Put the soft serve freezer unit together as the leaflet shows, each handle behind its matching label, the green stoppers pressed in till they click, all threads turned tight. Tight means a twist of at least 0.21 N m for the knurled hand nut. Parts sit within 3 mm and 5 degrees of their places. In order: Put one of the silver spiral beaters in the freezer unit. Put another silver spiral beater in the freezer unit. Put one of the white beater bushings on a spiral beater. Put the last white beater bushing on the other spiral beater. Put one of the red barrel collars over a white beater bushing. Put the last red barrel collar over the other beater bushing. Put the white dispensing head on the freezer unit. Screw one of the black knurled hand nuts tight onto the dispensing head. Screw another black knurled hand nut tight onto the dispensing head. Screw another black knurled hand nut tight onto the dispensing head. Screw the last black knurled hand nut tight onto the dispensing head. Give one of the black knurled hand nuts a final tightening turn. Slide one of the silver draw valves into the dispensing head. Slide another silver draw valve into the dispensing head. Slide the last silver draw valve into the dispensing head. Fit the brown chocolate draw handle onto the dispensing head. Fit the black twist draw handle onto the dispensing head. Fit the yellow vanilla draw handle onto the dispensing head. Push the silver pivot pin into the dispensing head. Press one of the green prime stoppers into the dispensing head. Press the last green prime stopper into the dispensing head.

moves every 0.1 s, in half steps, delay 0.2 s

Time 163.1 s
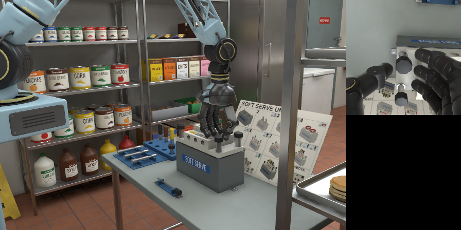C512 R535573502499600506436495576035t500470675i530527678m500528678r470527678e469413467

R503508499500390500500
R500520500499394502500i500499500m500498500
R499518502499428502500t500504501i500495500m500495500r500496501
R500512500m500495500
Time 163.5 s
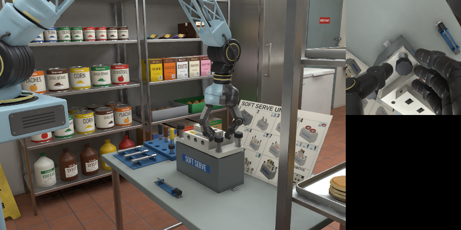C512 R535574502495600504400495508035t500470675i530527678m500528678r470527678e474418456

R499502502501496498500t500504500i500495500m500499500r500495500
Rt500506500i500496500r500495500
Rt500509497i500496499m500494498r500495498
Rt500519493i500492497m500487496r500491497
